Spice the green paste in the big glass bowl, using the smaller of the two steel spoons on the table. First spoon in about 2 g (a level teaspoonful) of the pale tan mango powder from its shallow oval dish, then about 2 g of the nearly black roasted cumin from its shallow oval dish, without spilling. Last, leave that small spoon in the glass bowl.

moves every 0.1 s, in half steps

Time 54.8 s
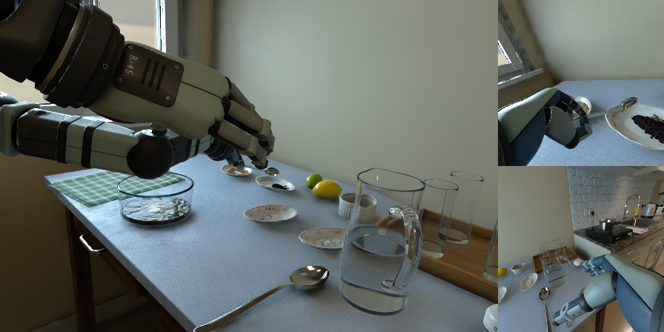C516 R490515331520561577597500476081t513490603i518589604m503590605r489590602e401490257 L501580518556579525508524403000t515468590i516458592m505462552r491464547e454544416

L497514500499500496500
L497530500496502493500
L497540500496502493500
L501538494498502494500
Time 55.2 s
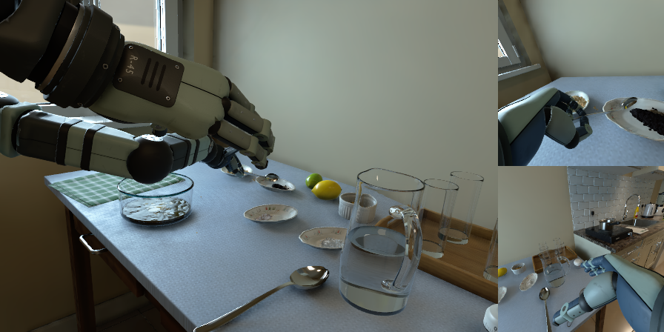C516 R490515331520561577597500476081t513490603i518589604m503590605r489590602e401490257 L501586518560577523509522403000t515468590i516458592m505462552r491464547e454547416

L506524485
L508508475e498510481
L510500471e498506478
L511498470e499502480
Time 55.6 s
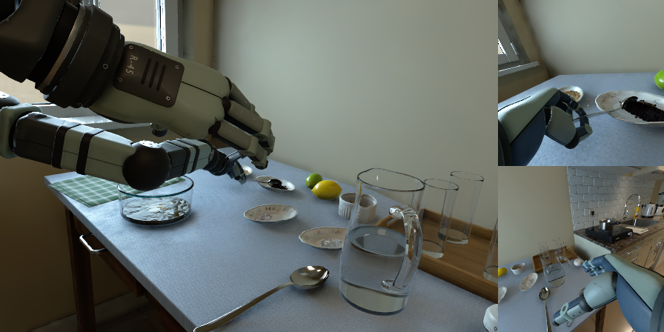C516 R490515331520561577597500475081t513490603i518589604m503590605r489590602e401490257 L503588513560577522508522403000t515468590i516458592m505462552r491464547e453549413

L511498473499500498500
L511498473496500498500t502491495i502509493
L508498481487498497500
L503500487479494497500t502493496i502508494
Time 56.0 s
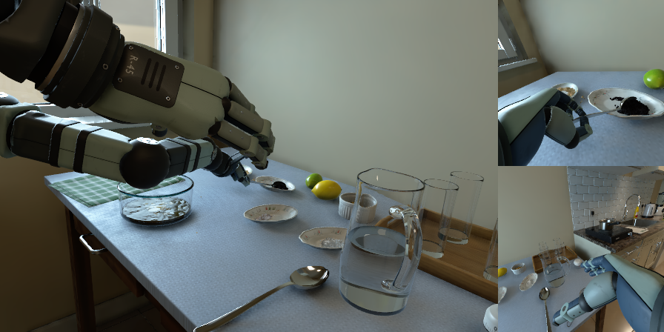C516 R490515331520561577597500476081t513490603i518589604m503590605r489590602e401490257 L505588508561577518510515402000t515468590i516458592m505462552r491464547e453547409

L499502496472492494500t501496498i501505496
L500502497465492492500
L499500498462492492500i501505497e506462542
L499500498464490494500
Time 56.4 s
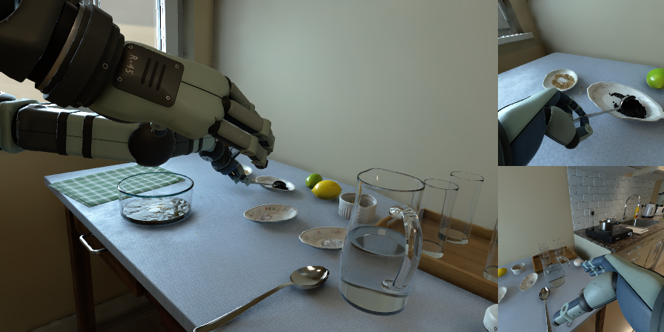C516 R490515331520561577597500476081t513490603i518589604m503590605r489590602e401490257 L506589507564577503516490402000t515468590i516458591m505462552r491464547e455538416

L497500500465490492500
L499500498465492492500
L497500497464492494500
L499500496464490494500
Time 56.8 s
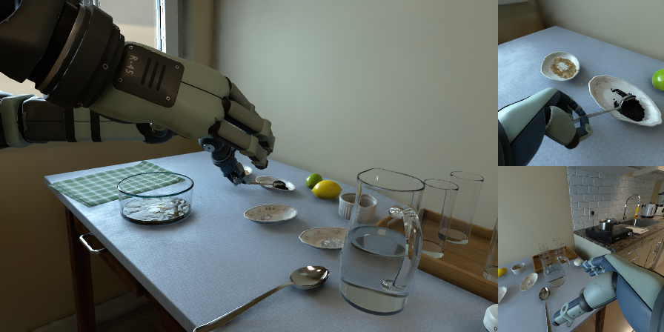C516 R490515331520561577597500476081t513490603i518589604m503590605r489590602e401490257 L506589506567573489521467408000t515468590i516458591m505462552r491464547e455530426

L499500496464490494500
L499500496464490494500
L499500496465490492500
L499500496465490492500e482490556
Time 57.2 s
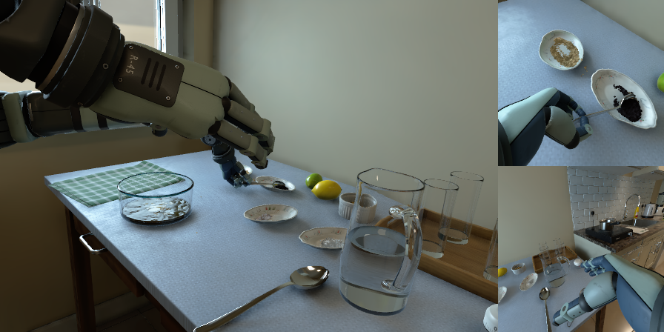C516 R490515331520561577597500476081t513490603i518589604m503590605r489590602e401490257 L506589505573564475526441424000t515468590i516458591m505462552r491464547e452524438

L499500496464490494500
L499500496464490494500
L499498496464490494500
L498498494465490495500
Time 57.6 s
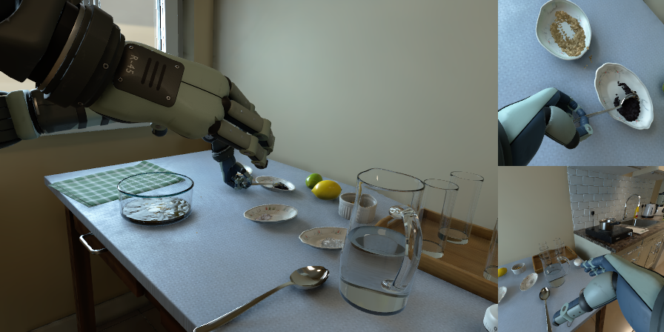C516 R490515331520561577597500476081t513490603i518589604m503590605r489590602e401490257 L506589504577553465528422445000t515468590i516458591m505462552r491464547e446522451

L499498493466488494500
L501498492465488492500e460502562
L501498492464488494500
L499498493464488494500t501494497i501505496e453520559
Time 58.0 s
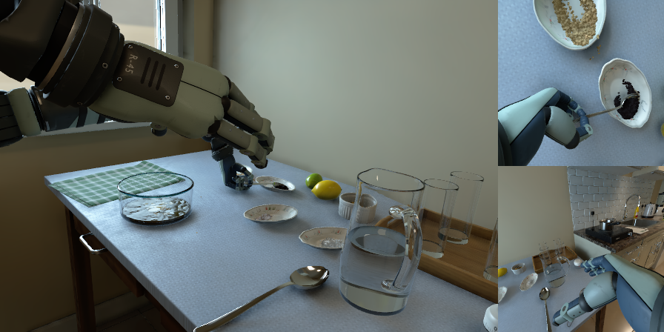C516 R490515331520561577597500476081t513490603i518589604m503590605r489590602e401490257 L507588502583540460529409469000t515469590i516458591m505462552r491464547e438523463

L499500493465488495500i501506496
L501500492464490494500t501492496i502506495e452542555
L502498493465490492500t501491496i501507495
L498496494464488491500t501490495i501508494e461536535
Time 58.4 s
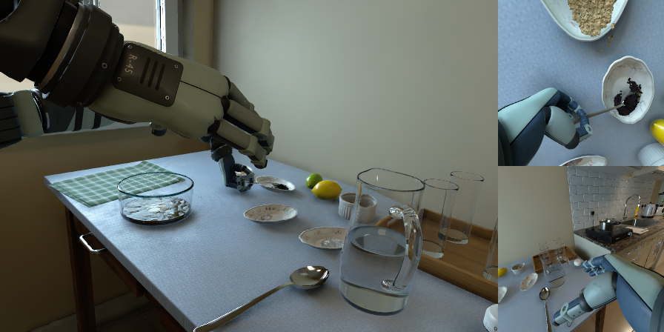C516 R490515331520561577597500476081t513490603i518589604m503590605r489590602e401491257 L508587502588526459526404495000t515469590i516458591m505462552r491464547e428530474

Re503502500 L496490495465488490500t501489494i502509493e466520525
L496484493471492487500e472508520
L495476497486496483500t502490495i502508494e482488512
L493470501500498482500t501494497i501506496e491466505
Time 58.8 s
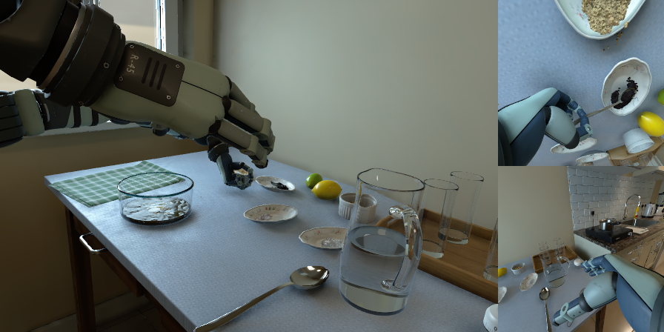C516 R490515331520561577597500475081t513490603i518589604m503590605r489590602e401490257 L507582502591510461516402512000t515468590i516458591m505462552r491464547e422531479

L491466505512500480500t501495498i501505497e499450498
L491466508518502480500
L492468506516502484500
L492478506511500488500i501505496
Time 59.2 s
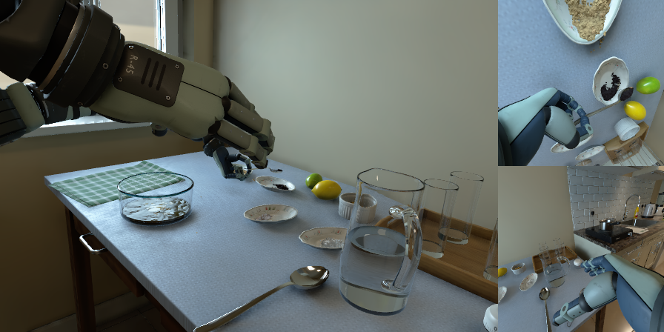C516 R490515331520561577597500475081t513490603i518589604m503590605r489590602e401490257 L506577504592503460504400503000t515468591i516458592m505462552r491464547e422522478

L497486503t500494497
L497494500
Li499506496
hold
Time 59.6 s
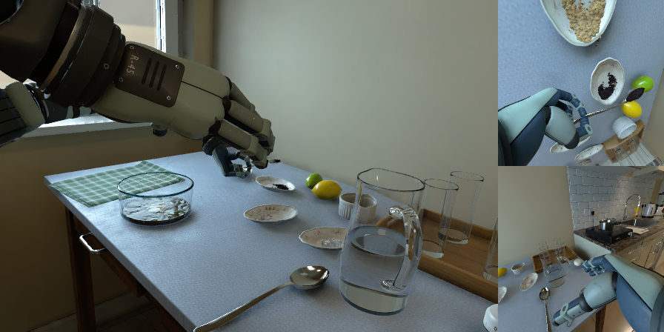C516 R490515331520561577597500476081t513490603i518589604m503590605r489590602e401490257 L506575504592501461501400501000t515468590i518458591m505462552r491464547e422520478

hold
Lt501493497
hold
hold
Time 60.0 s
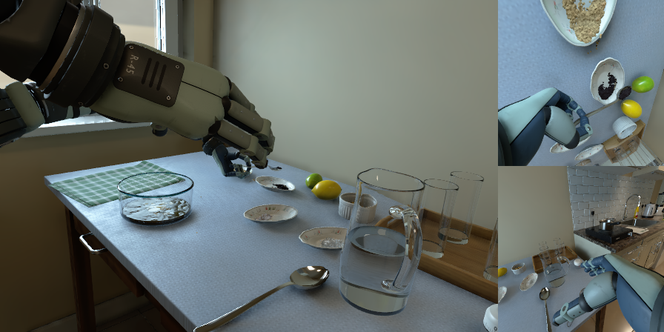C516 R490515331520561577597500476081t513490603i518589604m503590605r489590602e401490257 L506575504592501461502400501000t515468590i516458591m505462552r491464547e422520478

hold
hold
Lt501492496i501507495
hold
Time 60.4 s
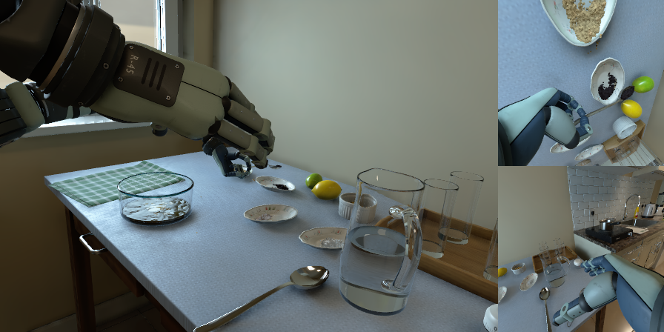C516 R490515331520561577597500476081t513490603i518589604m503590605r489590602e401490257 L506575504592501461502400501000t515468590i517458591m505462552r491464547e422520478

Li501508495
hold
hold
Lt502491495
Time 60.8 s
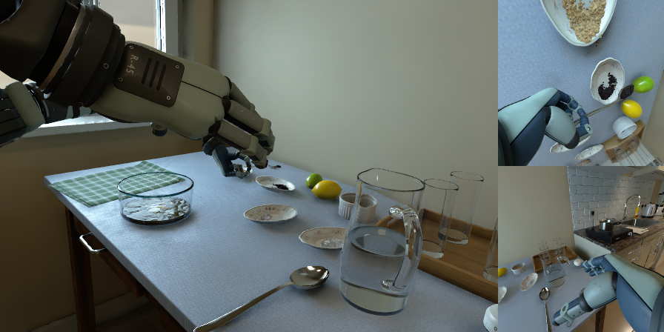C516 R490515331520561577597500476081t513490603i518589604m503590605r489590602e401490257 L506575504592501461502400501000t515468590i517458591m505462552r491464547e422520478

hold
hold
Li502509494
hold
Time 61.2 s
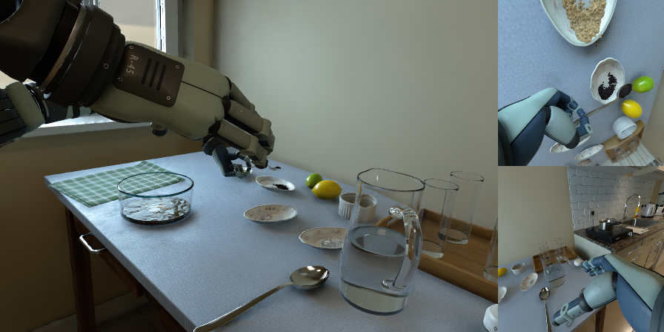C516 R490515331520561577597500476081t513490603i518589604m503590605r489590602e401490257 L506575504592501461502400501000t515468590i516458591m505462552r491464547e422520478

Lt501490495
hold
hold
Lt501490494
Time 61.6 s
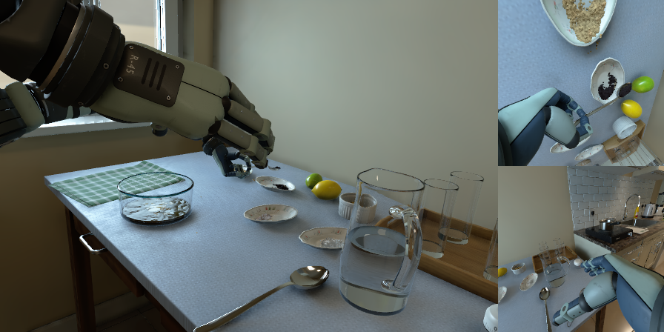C516 R490515331520561577597500476081t513490603i518589604m503590605r489590602e401490257 L506575504592501461502400501000t515468590i516458591m505462552r491464547e422520478

Li502510493
Lt501489494
hold
hold
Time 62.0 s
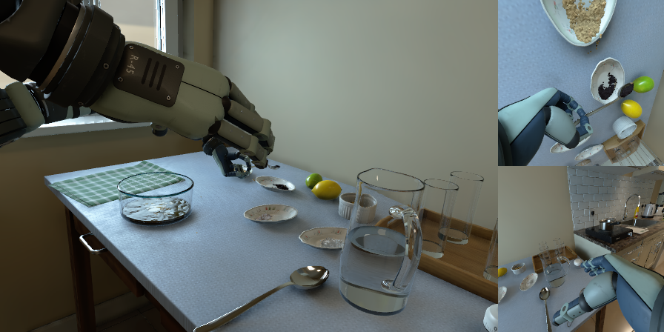C516 R490515331520561577597500476081t513490603i518589604m503590605r489590602e401490257 L506575504592501461502400501000t515468590i516458591m505462552r491464547e422520478

hold
hold
hold
hold
